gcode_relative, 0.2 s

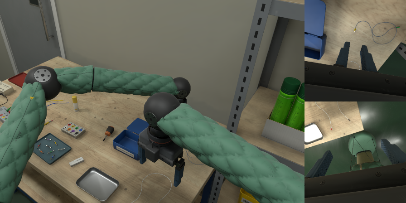R 543 15 345, 0 0 -100, 0 -100 0, 110. L 908 201 146, 0 0 -100, 22 -98 0, 25. Camera 144 -273 940, 63 50 -59, 63 -77 2

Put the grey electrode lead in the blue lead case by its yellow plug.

T2 G91 G1 X0.9 Y-0.1 Z-7.6
